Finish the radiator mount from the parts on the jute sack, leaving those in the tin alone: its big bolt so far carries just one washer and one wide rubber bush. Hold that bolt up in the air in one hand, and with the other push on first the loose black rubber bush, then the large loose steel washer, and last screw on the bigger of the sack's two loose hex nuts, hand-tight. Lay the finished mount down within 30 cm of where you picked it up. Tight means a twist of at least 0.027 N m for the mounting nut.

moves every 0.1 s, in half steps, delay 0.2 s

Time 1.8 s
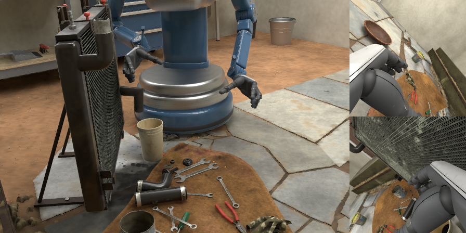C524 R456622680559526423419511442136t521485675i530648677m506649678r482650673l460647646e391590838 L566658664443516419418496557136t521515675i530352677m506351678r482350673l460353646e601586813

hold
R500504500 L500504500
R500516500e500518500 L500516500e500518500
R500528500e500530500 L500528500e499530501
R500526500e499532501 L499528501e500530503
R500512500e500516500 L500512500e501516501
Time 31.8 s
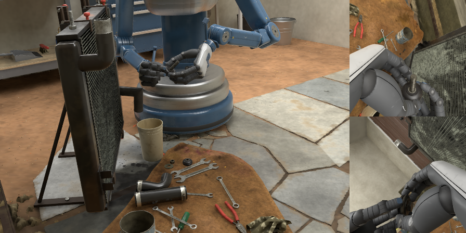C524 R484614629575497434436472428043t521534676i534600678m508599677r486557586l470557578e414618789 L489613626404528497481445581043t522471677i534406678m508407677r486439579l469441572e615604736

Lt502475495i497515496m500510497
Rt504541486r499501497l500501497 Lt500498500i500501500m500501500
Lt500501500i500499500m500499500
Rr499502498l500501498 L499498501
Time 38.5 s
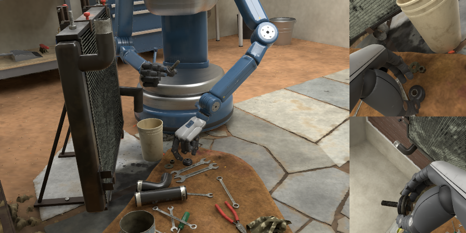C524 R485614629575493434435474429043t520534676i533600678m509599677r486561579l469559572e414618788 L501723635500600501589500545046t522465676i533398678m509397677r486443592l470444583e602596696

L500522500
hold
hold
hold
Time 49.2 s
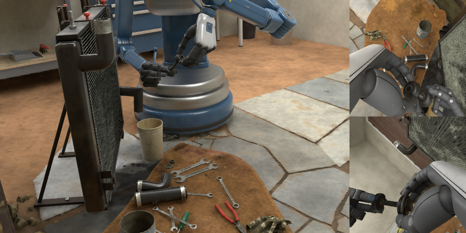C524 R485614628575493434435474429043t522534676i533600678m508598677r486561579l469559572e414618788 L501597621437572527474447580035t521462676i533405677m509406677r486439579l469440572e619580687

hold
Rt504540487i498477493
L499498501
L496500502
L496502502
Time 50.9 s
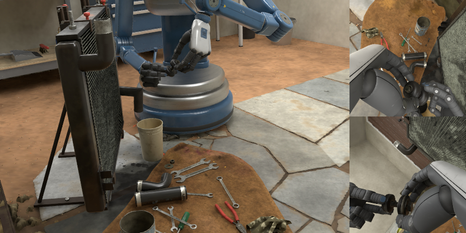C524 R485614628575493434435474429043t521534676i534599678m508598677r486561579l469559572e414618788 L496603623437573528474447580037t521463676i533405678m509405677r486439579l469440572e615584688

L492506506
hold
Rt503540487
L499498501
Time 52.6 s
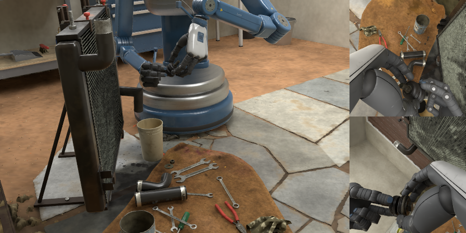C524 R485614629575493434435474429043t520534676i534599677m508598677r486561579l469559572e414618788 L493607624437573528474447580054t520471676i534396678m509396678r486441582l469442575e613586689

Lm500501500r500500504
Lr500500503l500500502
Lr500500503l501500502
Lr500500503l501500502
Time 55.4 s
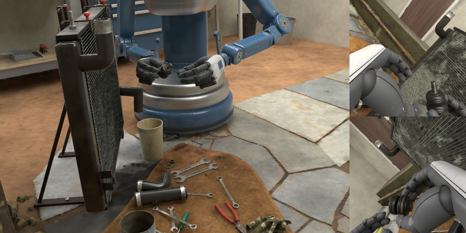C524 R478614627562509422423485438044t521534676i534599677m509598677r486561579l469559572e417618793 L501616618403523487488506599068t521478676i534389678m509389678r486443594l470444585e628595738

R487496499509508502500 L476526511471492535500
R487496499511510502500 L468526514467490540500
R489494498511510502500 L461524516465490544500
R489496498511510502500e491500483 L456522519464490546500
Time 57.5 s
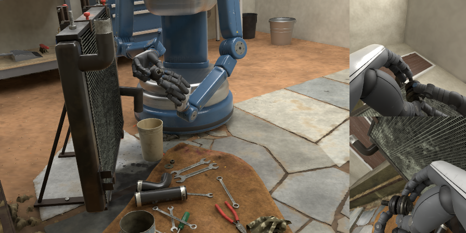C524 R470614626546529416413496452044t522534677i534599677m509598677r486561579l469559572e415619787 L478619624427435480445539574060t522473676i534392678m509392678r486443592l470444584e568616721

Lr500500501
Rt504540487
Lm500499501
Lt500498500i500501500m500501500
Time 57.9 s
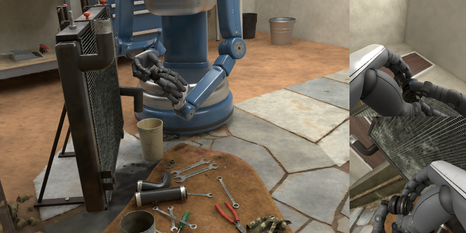C524 R470614626546529416413496451044t522534677i534599677m509598677r486561579l469559572e415619787 L476617623427435480445539574064t521476676i533391678m509391677r486443594l470444585e567616721

Lt500495500i500505500m500505500
hold
Lt500496500i500505500m500505500
Lt500496500i500504500m500500501
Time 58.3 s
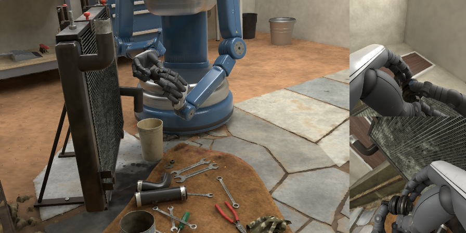C524 R470614626546529416413496451044t521534676i534599677m509598677r486561579l469559572e415619787 L476617623427435480445539574059t521474676i533393678m509394678r486443594l470444585e567616721

Lt500501500i501500500
Lt501486498i499507499m500507498r500500498l501500498
Lt503469493i498515497m500516495r500500496l501500496
Lt504458488i498521495m499521493r500500496
Lr500500496l501499496
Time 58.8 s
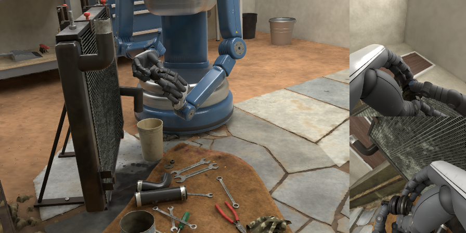C524 R470614626546529416413496451044t521534676i534599677m509598677r486561579l469559572e415619787 L476617623427435480445539574053t521470676i533396678m509396678r486443593l470444584e567616721

Lt504458487i498522495m499521494r500500496l501499496
Lr500500496
Lr500499496l500499497
Lm500520493r499499496l500499497
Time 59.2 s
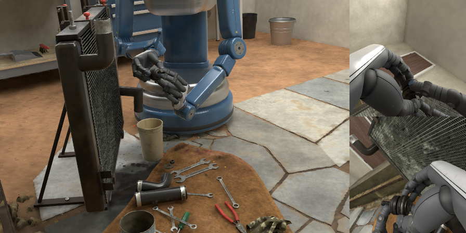C524 R470614626546529416413496451044t521534676i534599677m509598677r486561579l469559572e415619787 L476617623427435480445539574048t521469676i533399678m508399678r486443586l470443578e567616721

Lt504457486r499499496l500499497
Lt503467491i498516496m500515495
Rt507540487 Lt501489498i499505499m499505499r500500501l500500501
Lt500501500i500499500m499500500r501500502
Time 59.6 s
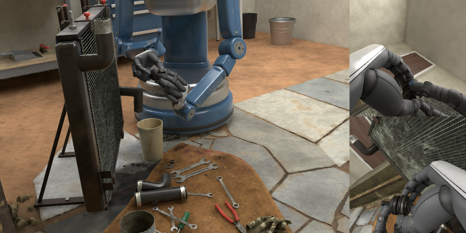C524 R470614626546529416413496451044t520534676i534599677m509598677r486561579l469559572e415619787 L476617623427435480445539574048t521469676i533399678m509399678r486442582l470442574e567616721

Lm500499500
Li500499500r500500501
Lt500500499m500499500
Lt500502500i500498500m500498500
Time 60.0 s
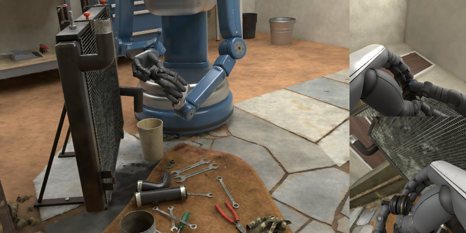C524 R470614626546529416413496451044t521534676i534599677m509598677r486561579l469559572e415619787 L476617623427435480445539574053t521471677i533397678m508397678r487442584l469442576e567616721

Lt500506500i500494500m500494500r500500503l500501502
Lt500507500i500491500m500492499r500500506l500500504
Lt500504500i500495500l500500504
Lt500501500i500499500m500498500r499499505l500500502
Lt500499500i500502500m500502500r499500503l500500502
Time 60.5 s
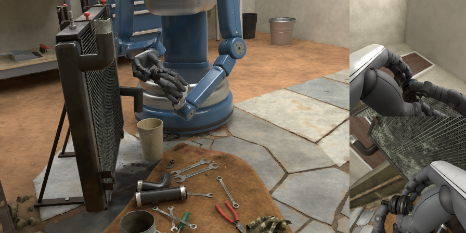C524 R470614626546529416413496451044t522534677i534599677m509598677r486561579l469559572e415619787 L476617623427435480445539574067t521477676i533389678m509390678r487443589l469442579e567616721

Lr500500503l500500502
hold
Ll500501502
hold
Ll501501501
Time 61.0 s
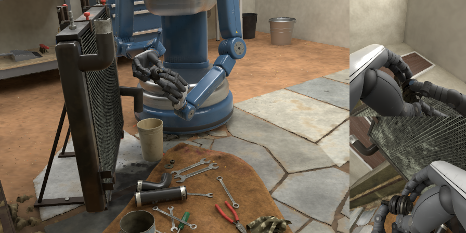C524 R470614626546529416413496452044t522534677i534599677m509598677r486561579l469559572e415619787 L476617623427435480445539574065t521477676i533391678m508391678r486443593l469443583e567616721

L503500503l501501501
L520514507
L537534512499500499500
L549550514497502492500
L547558513492506482500
L532560507484512467500
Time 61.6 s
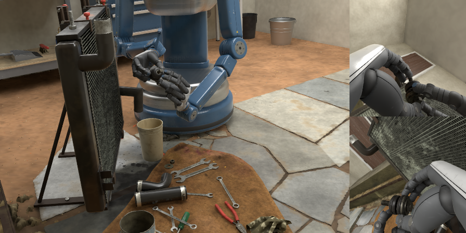C524 R470614626546529416413496451044t522534677i534599677m509598677r486561579l469559572e415619787 L481622625426435480446540574065t521477676i533391678m508391678r486443593l470444584e570616721

L513558501478516453500
L503554497474518445500
R501496501497498500500 L500552497474518442500
R507498504493494499500 L497552497474518442500e556462438
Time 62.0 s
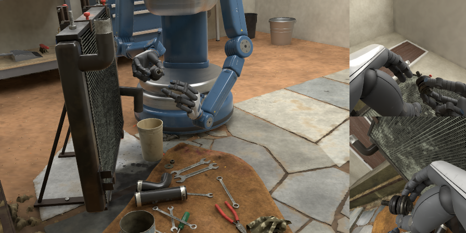C524 R470614626545529416413496452044t522534677i534599677m509598677r486561579l469559572e415619787 L486634627413452492461557573065t521477676i533391678m508391678r486443593l470444584e576613715

R513500504487490496500 L496548499476518446500e552462442
R510500504490492496500 L499530499484512464500e534474466
R504498504496496499500t504540487 Le514488488
hold
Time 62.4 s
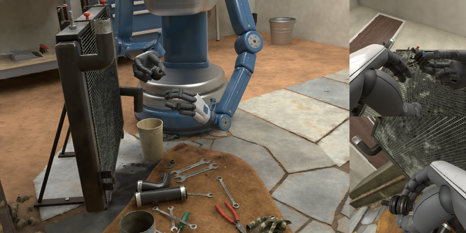C524 R472614626549524416415495448044t522534677i534599677m509598677r486561579l469559572e414619788 L485648627401489509497578563065t521477676i533391678m508391678r486443593l470444584e586606703

hold
hold
hold
L497496500
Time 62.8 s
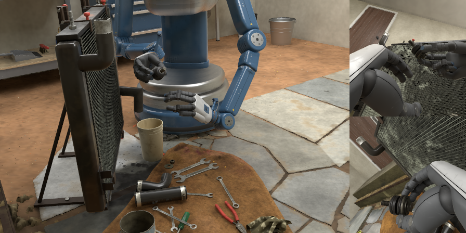C524 R473614626551523417416494447044t521534676i534599677m509598677r486561579l469559572e413618789 L485650627401496511504579561065t521477676i533391678m508391678r486443593l470444584e588605701

hold
L497496500
R499496501
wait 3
Lt500501501i500498501m500501500
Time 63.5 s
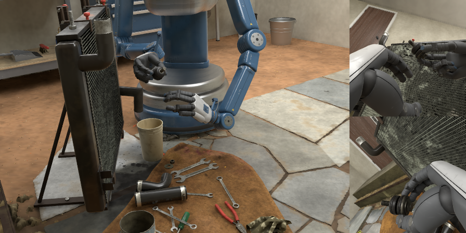C524 R472614626551523417415494447044t521534676i534599677m509598677r486561579l469559572e413618789 L484650627401496511504579561065t521477676i533391678m508391678r486443593l470444584e588605701

Lt500509502i498488502m499513495
Lt500522502i493478502m499536471
Lt501529500i493469499m500544443
Lt501528497i492474496m500528445
Lm501510466
Lt500508498i496495498m501503488
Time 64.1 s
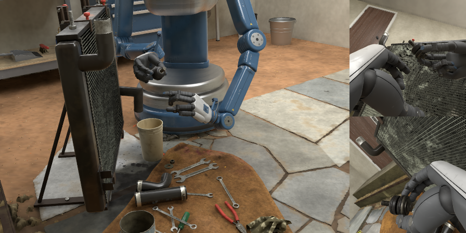C524 R472614626551523417415494447044t521534676i534599677m509598677r486561579l469559572e413618789 L484650627401496511504579561080t521499679i528366680m507428646r486443593l470444584e588605701

Lm501501491
hold
R506498503493496499500 L499510501495504488500t500496501i500503501
R516498503483488498500 L494530500485510465500t500492502i500507502
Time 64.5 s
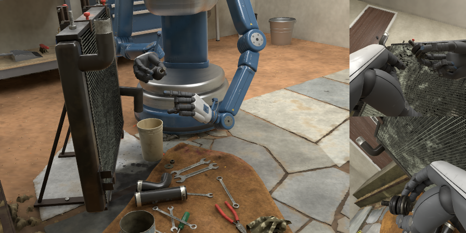C524 R472614626551523417415494447044t521534676i534599677m509598677r486561579l469559572e413618789 L484650627401496511504579561099t522516675i522352676m509438608r486443593l470444584e588605701

R523502504476480497500 L492544500478516450500t500490501i500510501
R527502506473478494500e492498503 L490550502476518443500t499489500i499510500l500500501
R527504506473478494500t506540487e466494480 L490552502474518442500t500490500i500509500
R527502506474480496500e440490456 L490550502476518443500t500490500i500509500
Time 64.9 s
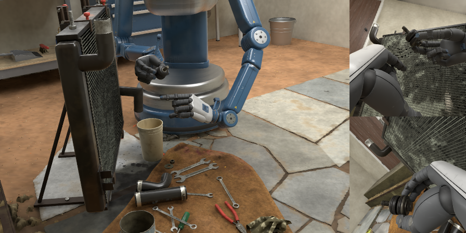C524 R476614627557514419420489441044t521534676i534599677m509598677r486561579l469559572e413618790 L483657628403518517524582553088t522508677i522360678m509438606r486443593l470444584e593601696

R523502504477480496500e436488445 L489550503476516443500t500490500i500510500
R521500503480482495500e446486446 L488552505474516442500t500489500i500511500
R516498503484486497500e459488455 L486554506474518442500t500489500i500511500
Re477492474 L485554505474518442500t500490500i500511500
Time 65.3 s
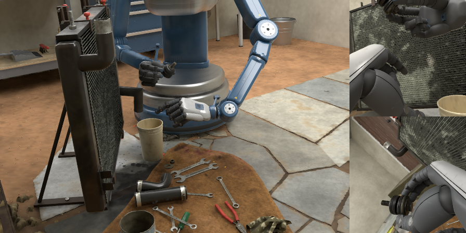C524 R483614628569497428429479433044t521534676i534599677m509598677r486561579l469559572e403616783 L481671628421557522561571534068t522495677i522372678m509438606r486443594l469444585e601591686

L483554507473518443500t500491498i500511495
L483554507473518443500t500492493i500510488
L483562507474518445500t500492488i500504493e440438417
L485570505476516446500t500497496i500502493e417450425
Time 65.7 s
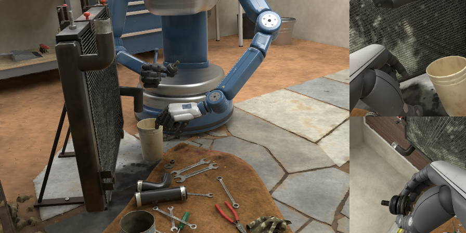C524 R485614629573491432433475430044t521534676i534599677m509598677r486561579l469559572e398615778 L480685629454587517589544513048t522482676i522387677m509438606r486443594l469444585e601579673

L486576506478514456500t500500498e404470443
L487578502484510470500t501492493i501509495e406496469
L494576500491506481500t502487487i502511491e425524497
L497570503t502493489i501506491
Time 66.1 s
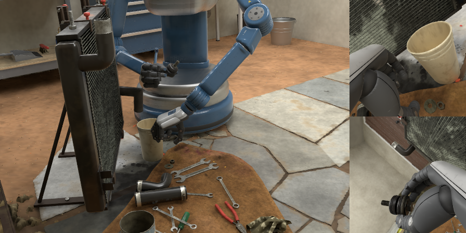C524 R485614629573492433433475430044t521534676i534599677m509598677r486561579l469559572e398615778 L478702630491599504600509497038t522475669i522394666m509438606r486443594l469444585e585570658

R501498501 L499552504496500496500t502503496i500497495
R501498501 L499524504t498509505i498491506
L499502501t497507507i498493509
hold
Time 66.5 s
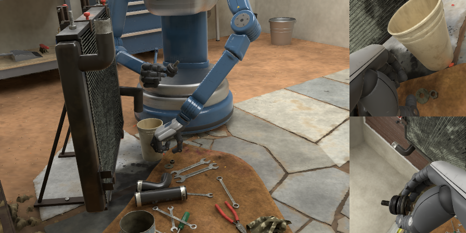C524 R485614629573492433433475430044t521534676i534599677m509598677r486561579l469559572e398615778 L478717630500600501600500494025t524466657i524401657m509438606r486443594l469444585e573577661

Lt499500501i500499502
hold
Lt500500501
R499496501 L501498499t500501501
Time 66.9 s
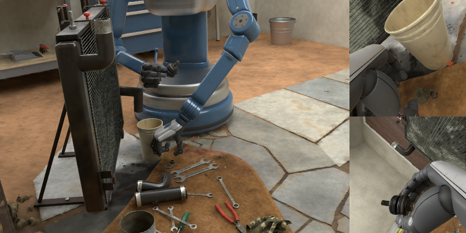C524 R485614629573492433433475430044t521534676i534599677m509598677r486561579l469559572e398615778 L478718630500600500600500494035t521473663i522394665m509438606r486443594l469444585e572577661

hold
L503498500
hold
hold
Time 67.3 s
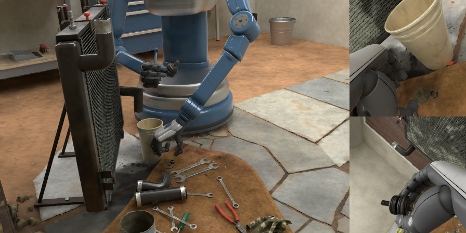C524 R485614629573492433433475430044t521534676i534599677m509598677r486561579l469559572e398615778 L478718630500600500600500494036t521473664i522394665m509438606r486443594l469444585e573577661

L499522501t500499497i500502497
L499548501t502495490i502505491
L497562506t501493498i501507499m500500498r500500499l501500499
L500560503t500500499i500500499m499500500r499500500l501500500
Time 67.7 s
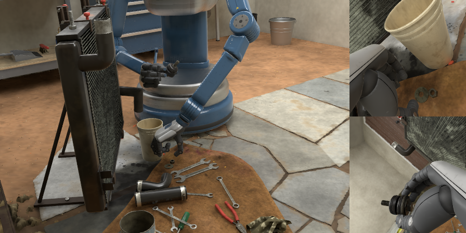C524 R485614629573492433433475430044t521534676i534599677m509598677r486561579l469559572e398615778 L478721630500600500600500494034t521472662i522395663m509438606r486443594l469444585e570582665

L500546503t500499499i500500499m500500501
L500530503t501490497i502510494m500500498r500500498l500500498
L499518501t501501498i500499498m501500500r500500501l500501500
L501514501t501499499i500501499r500500501
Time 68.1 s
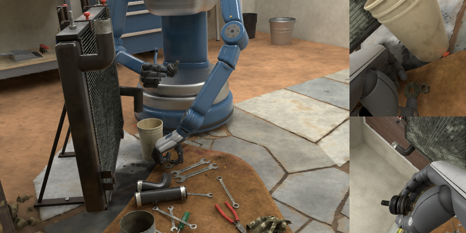C524 R485614629573492433433475430044t521534676i534599677m509598677r486561579l469559572e398615778 L478733630500600501600500494028t522468658i523399659m509438606r486443593l470444585e561591673

L500506500t500505498i499494499m500500502l500500501
Lt500503498
Lt500503498
Li500498500
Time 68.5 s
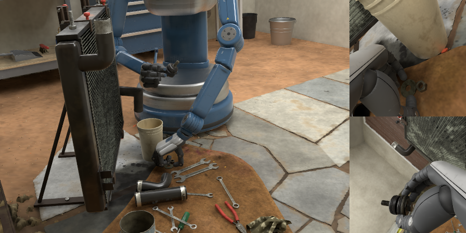C524 R485614629573492433433475430044t521534676i534599677m509598677r486561579l469559572e398615778 L478736630500600500600500494025t523466656i523401657m509438605r486443594l470445585e559592674

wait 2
Lt500500501
Lt500496501i500501501
Lt500493501i500505501
Lt501493500
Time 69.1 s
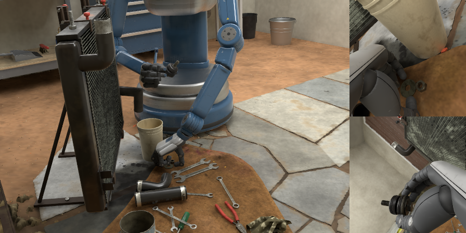C524 R485614629573492433433475430044t521534676i534599677m509598677r486561579l469559572e398615778 L478736630500600500600500494029t523468655i523399656m509438606r486443594l469444585e559592674

Lt501495500i501505500
Li501506500
Lt500498500
Lt499501499i500503499
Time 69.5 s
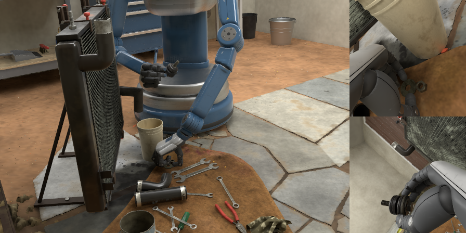C524 R485614629573492433433475430044t521534676i534599677m509598677r486561579l469559572e398615778 L478736630500600500600500494020t524462655i524403657m509438606r486443594l469444585e559592674

Lt500497498i501505498m500500497r500500498l501500498
Lm500500496r500500496l501500497
Lm500500496
Lm500500497r500499497l500499498
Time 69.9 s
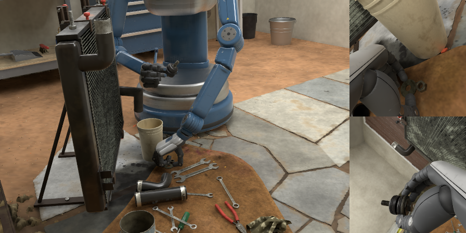C524 R485614629573492433433475430044t521534676i534599677m509598677r486561579l469559572e398615778 L478736630500600500600500494019t524462654i524406656m509438603r486443592l470444583e559592674

hold
Ll500500499
hold
hold
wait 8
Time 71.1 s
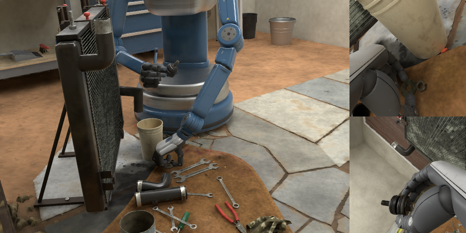C524 R485614629573492433433475430044t521534676i534599677m509598677r486561579l469559572e398615778 L478736630500600500600500494019t524462654i524406656m509438600r486442589l469444581e559592674

L500490500
L500484500
L499478499
L497478500t500495499i500505498m500500499r500500499l501500499
L500484500
